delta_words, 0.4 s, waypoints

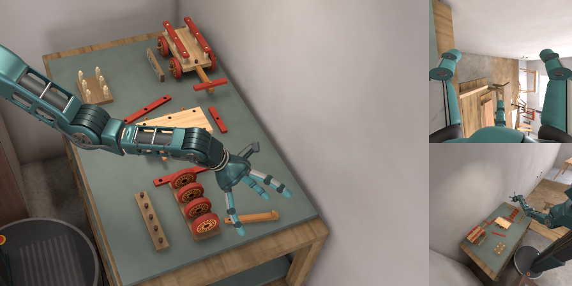R 194 1015 670, 71 47 -52, -18 -59 -79, 148, tips 0 -84 153, 73 42 153, -73 42 153. Base. Camera 2040, 5 76 65, 100 -7 0

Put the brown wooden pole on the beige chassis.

R down 103t500500500m500500500 B500500500
